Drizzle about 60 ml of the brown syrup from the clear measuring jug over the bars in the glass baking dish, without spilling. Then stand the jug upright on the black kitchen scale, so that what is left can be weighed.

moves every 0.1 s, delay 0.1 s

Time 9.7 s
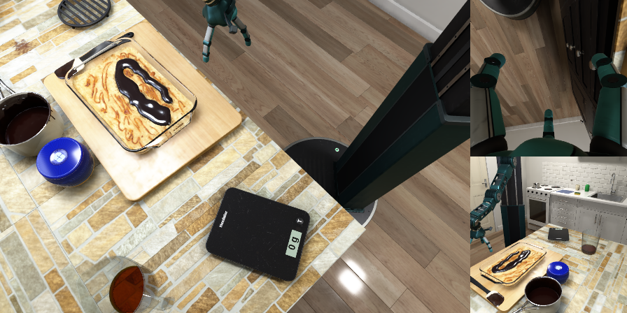C566 R488678434500600500400500506148t500416653i573542653m427542653e525599405

hold
R498499500500500501500t500506500i495497500m505497500
R495498500500500502500t500512500i490494500m510494500
R489495499500501504500t500511500i490494500m510494500
R483492499499501506500t500509500i491495500m509495500
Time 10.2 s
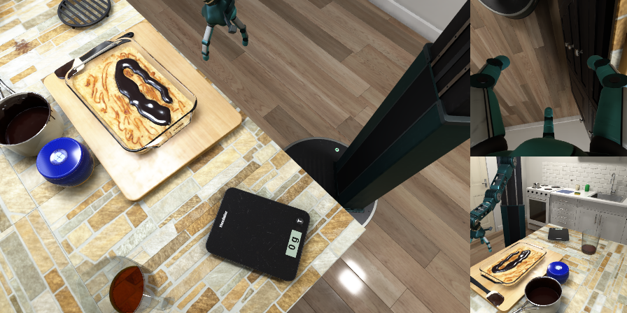C566 R486677434497600500400497507130t500427653i563537653m437537653e525599405

R476488499499502509500t500506500i491495500m509495500
R471485498499502511500t500505500i491495500m509495500
R465481497499502513500t500505500i491495500m509495500
R460476497498502516500t500507500i491495500m509495500
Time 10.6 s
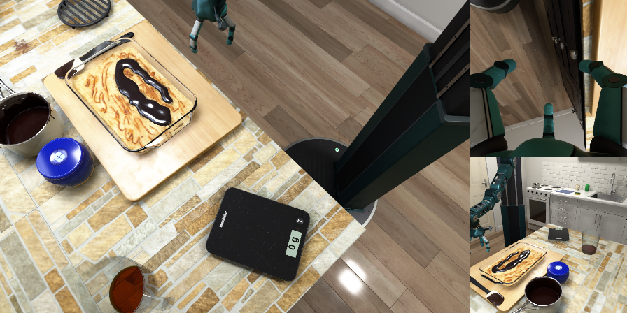C566 R474671433482598498402483510109t500434653i553531653m447531653e523597405

R457471496498502517500t500508500i490494500m510494500
R457468495497502517500t500508500i490494500m510494500
R458466494497502517500t500508500i490494500m510494500
R459465493497502518500t500508500i490494500m510494500
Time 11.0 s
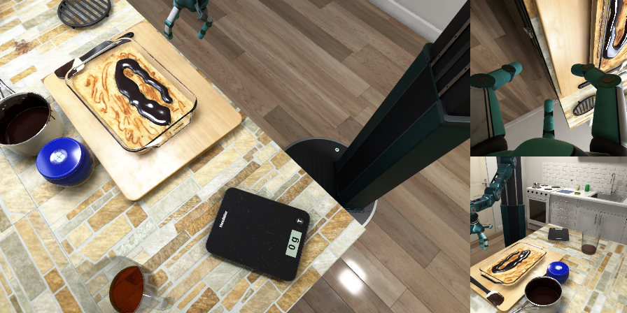C566 R455658430459591495409460514084t500444653i541524653m459524653e521594405

R461463491497501517500t500508500i495497500m505497500
R464462490496500516500t500510500i495497500m505497500
R466463488496500516500t500512500
R469466484495500515500t500503499i494497498m506497498
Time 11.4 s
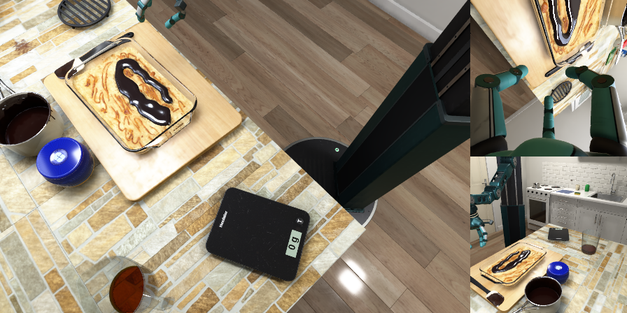C566 R439642426439578491421441518065t500457653i534520653m466520653e519592404

R472472477495498513500t500511497i483490495m517490495
R474477471495497512500t500501500i499499500m501499500
R477483464494496511500t500509499i494497499m506497499
R481489459493496510500t500499501i508505502m492505502
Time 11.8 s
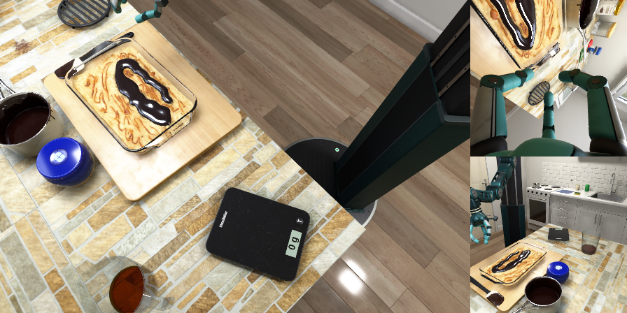C566 R428631413427566483432429520049t500463652i526515651m474515651e518592401

R484495454492495508500
R487499449492494507500
R489500447492494506500
R492501446492495505500
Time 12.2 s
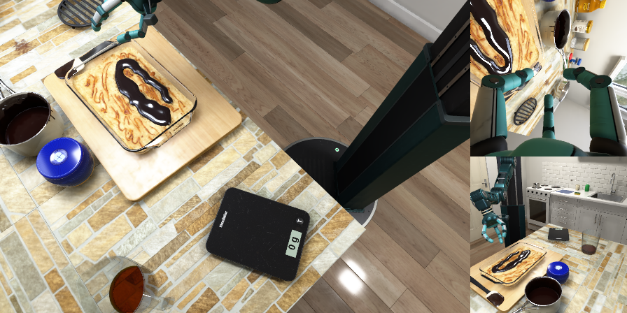C566 R422630392422555470438426524058t500462652i532519652m468519652e518596393

R494501445491495505500
R496501445490494505500
R498500445490494505500
R500499445490494504500
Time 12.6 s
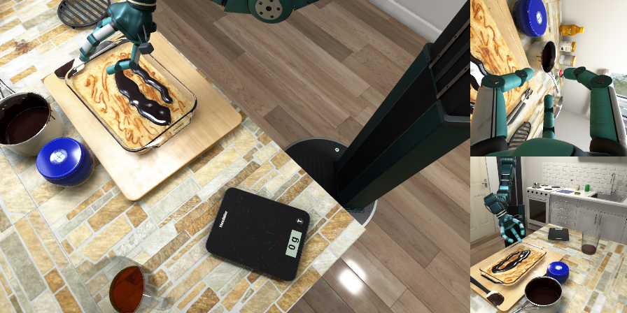C566 R421630368422545457441425529058t500462652i532519652m468519652e519601385

R504499445490495503500
R506498445490495503500
R509499445489494502500
R511498446489494502500
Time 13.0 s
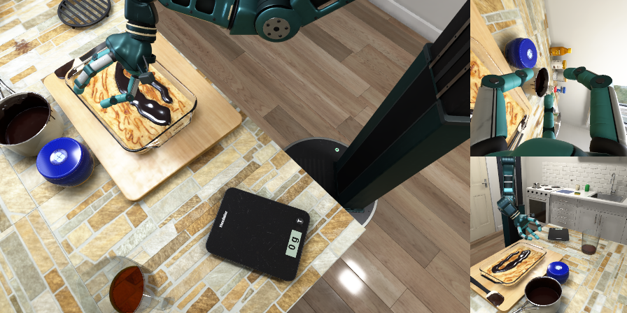C566 R424629345424535445441428536059t500462652i532519652m468519652e522606377

R513499447489495501500
R516500448489495499500
R519501448489494498500
R521501449489494497500
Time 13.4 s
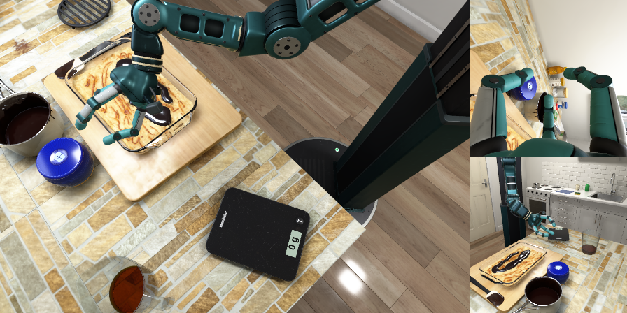C566 R431629322429527435437435542059t500462652i532519652m468519652e526610370

R524501451489494497500
R526502452489494496500
R528502453489494495500
R530501453488494494500
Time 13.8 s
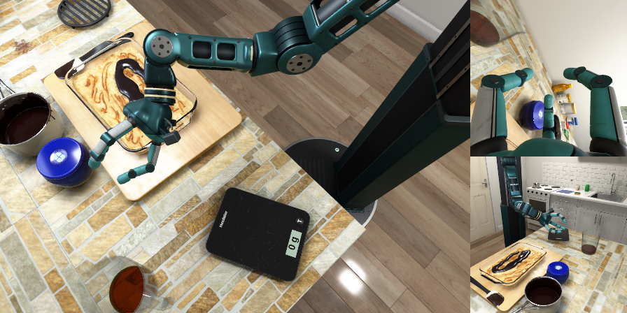C566 R442629302436520426429446546059t500462652i532519652m468519652e531614363

R532501455489494494500
R534502457489494493500
R536501459489494493500
R537500461490494492500
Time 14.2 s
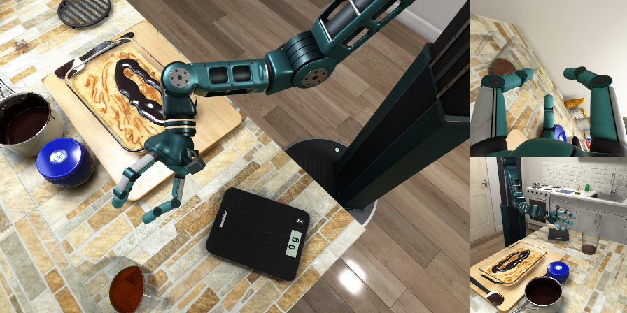C566 R457629284444514418421462548059t500462652i532519652m468519652e538618358

R535501465491494492500
R531501471492494493500
R527501477493495494500
R522500482495497495500
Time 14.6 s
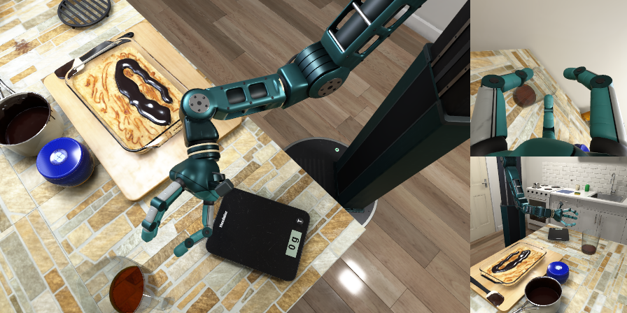C566 R471630271452510413414476545059t500462652i532519652m468519652e544621355

R516500487496498496500
R511500492497498497500
R506501496
hold
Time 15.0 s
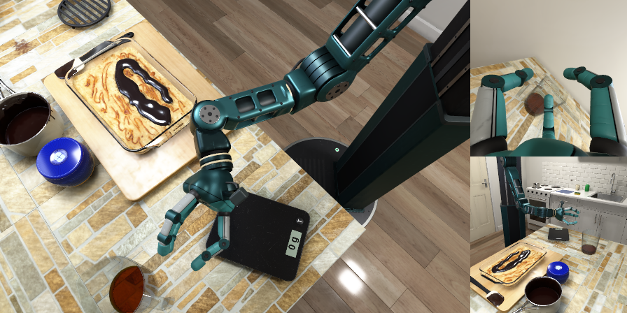C566 R476630267454509411412482544059t500462652i532519652m468519652e547622354

hold
hold
R500502500
R500507500e500507500
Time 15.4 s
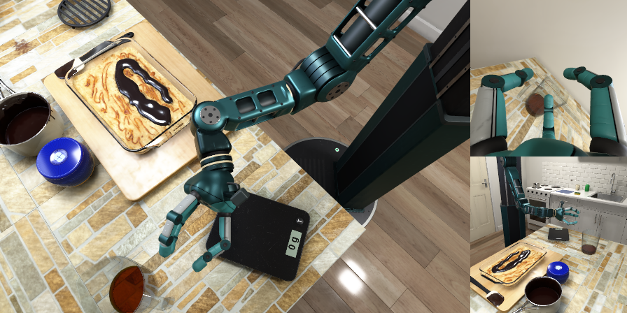C566 R476630267454509411412482544059t500462652i532519652m468519652e547622354

R500515500e500516500
R500522500e500522500
R500526500e500522500
R500526500e500521500
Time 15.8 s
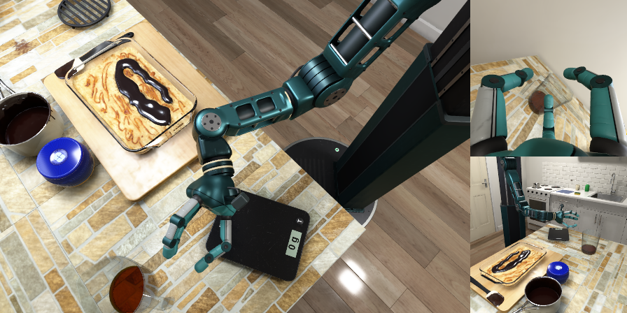C566 R476638267454509411412482544059t500462652i532519652m468519652e547629354

R500523500e500521500
R500520500e499521500
R500520501e500521500
R500519501e500521500
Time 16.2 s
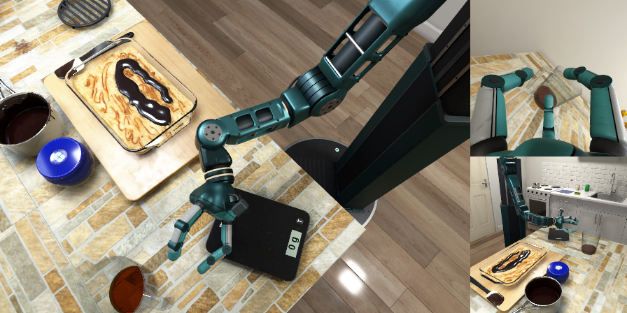C566 R476648267454509411412482544059t500462652i532519652m468519652e547638354

R500521500e500521500
R500520500e500521500
R500521500e500521500
R500518500e500521500
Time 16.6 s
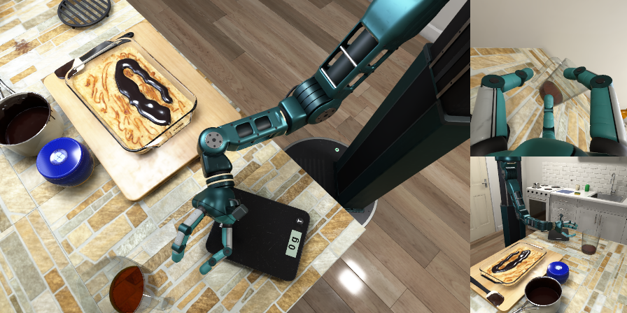C566 R476657267454509411412482544059t500462652i532519652m468519652e547647354

R500512500e500519500
hold
hold
hold
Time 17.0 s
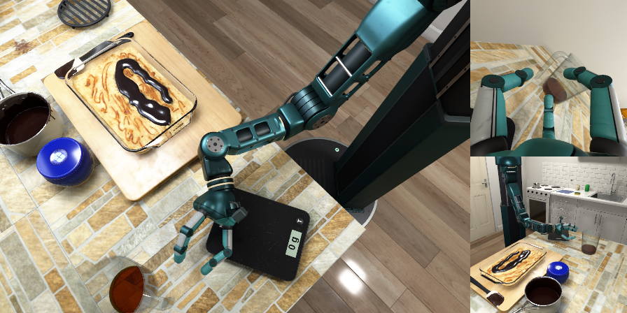C566 R476659267454509411412482544059t500462652i532519652m468519652e547652354

hold
hold
R498502497
R495503493500499500500
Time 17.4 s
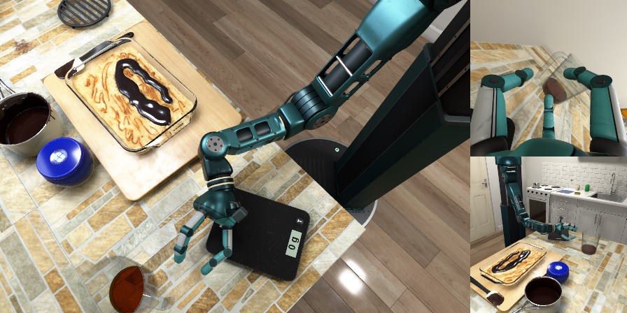C566 R476660267454509411412482544059t500462652i532519652m468519652e546652354

R490504487500498500500
R487505482500498500500
R485506479500498500500
R486507479500498500500
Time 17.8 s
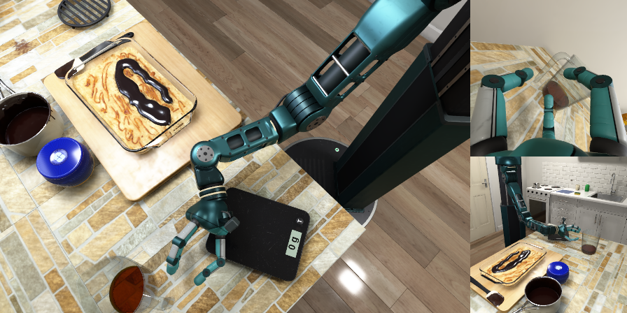C566 R471662260457508410411482541059t500462652i532519652m468519652e539646348

R489505481
R491505484
R492504485
R493504487
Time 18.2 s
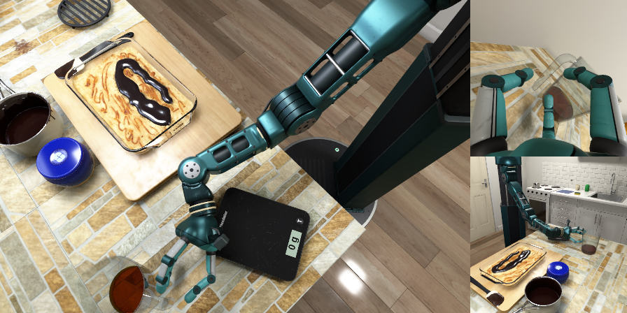C566 R467664252458508410410482540059t500462652i532519652m468519652e531637342

R495503490
R497502493
hold
hold
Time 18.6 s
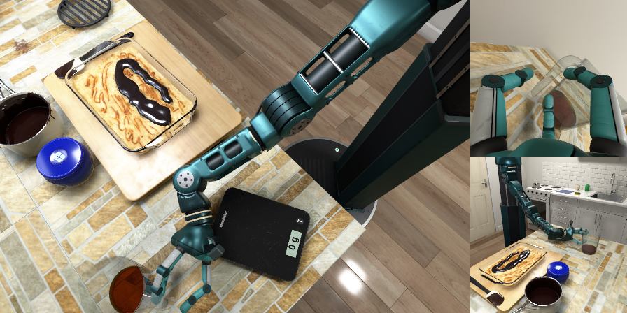C566 R466665249458508410410482540059t500462652i532519652m468519652e527632339

hold
R499501499
R498501497500502500500
R498501496
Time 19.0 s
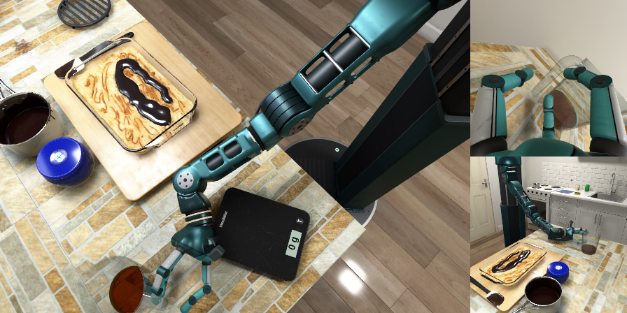C566 R465665248457508410411482541059t500462652i532519652m468519652e527632338

R500502497500502500500
R500500498
hold
hold
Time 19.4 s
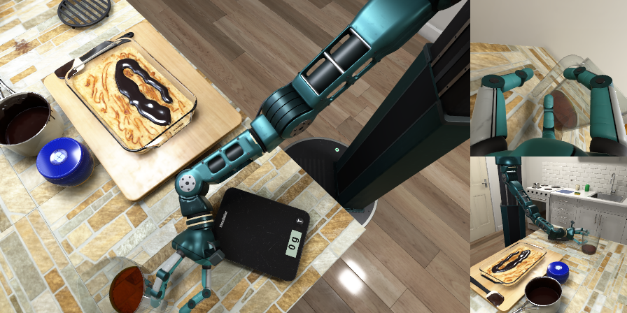C566 R465665247455508411411482543059t500462652i532519652m468519652e528632338

hold
Rt500509500i501501500m509495500
Rt500509503m508495501
Rt500519497m508495501
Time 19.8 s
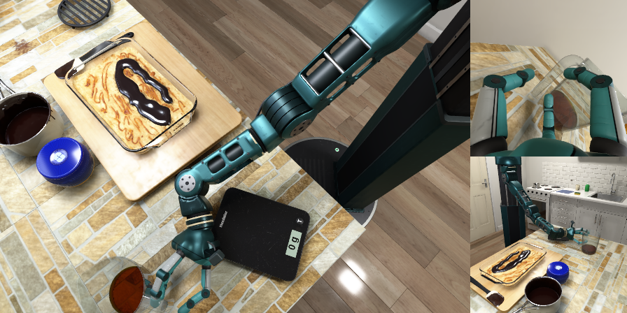C566 R465665247455508411411482543050t500469653i533519652m473515653e528632338

Rt500524491i501501500m509495500
Rt500525488i502501500m508495499
Rt500521489i503501501
Rt500518490i503502501
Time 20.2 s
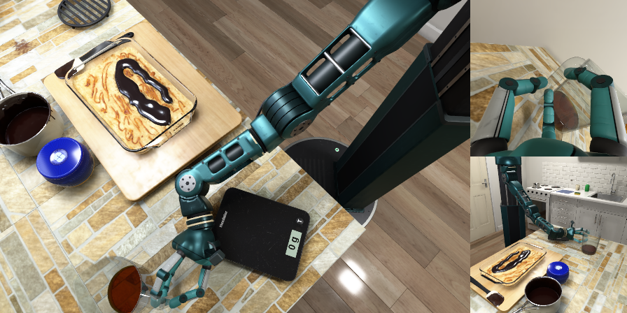C566 R466665247455508411411482543029t500493645i533519652m481511653e528632338

Rt500517490i503502501m504498499
Rt500517490m506497498
R500500500501500500500t500517490m509495497
Rt500518489i502501499m511494496
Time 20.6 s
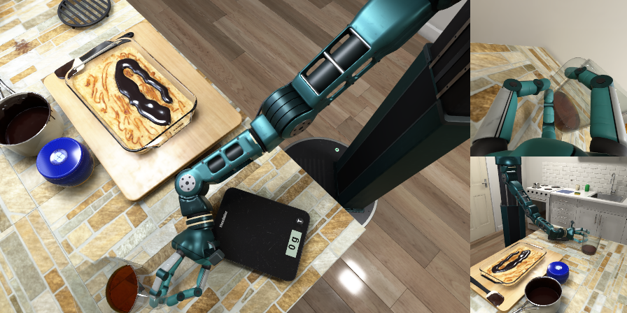C566 R465665248455508411411482543029t500495646i534520653m480512654e528632338

Ri501501499m513492495
R499499500
R499496500
R500492500
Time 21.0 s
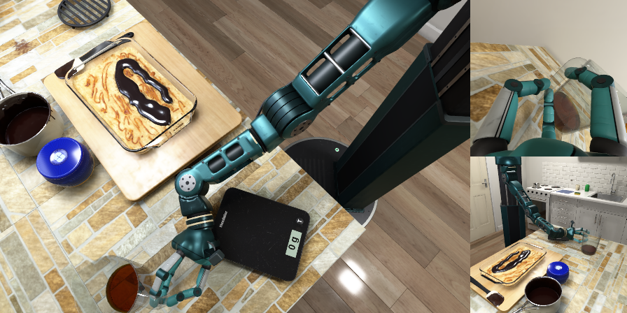C566 R465665248455509411411482543028t500495647i534520653m481511654e528632338

R501486500
R501479500i499499500m504498497
R500475500i497498499m505497496
R501476500i496498499
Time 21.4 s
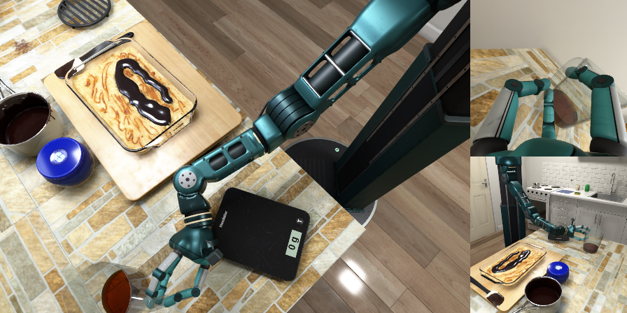C566 R465658247455510411411483543029t500496646i535520653m479512654e531636340

R500482500i495497498m509495495
R500488501i494496498m512493494
R500494501i493496497m515492493
hold
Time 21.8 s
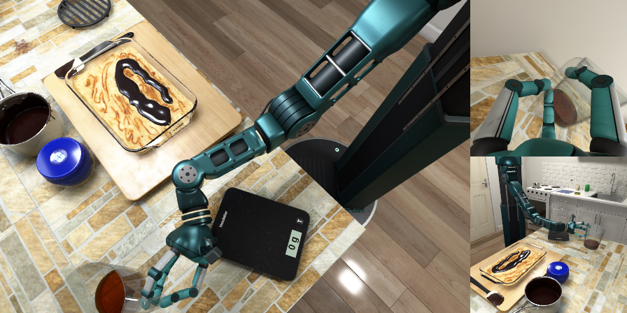C566 R465653247455510411411483543029t500496646i534520653m480512653e532637340

R501498500
R501498500500500502500
R501498501
R500497505499501501500
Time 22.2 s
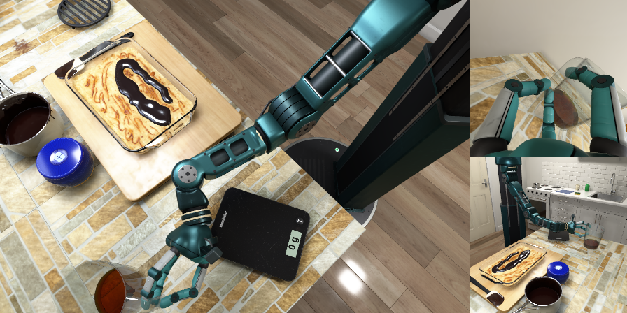C566 R465653247455509411411483543028t500495646i534520653m480512653e532637340

R498494510498503500500
R496490518497505498500
R494485525496506497500
R491481534494508495500
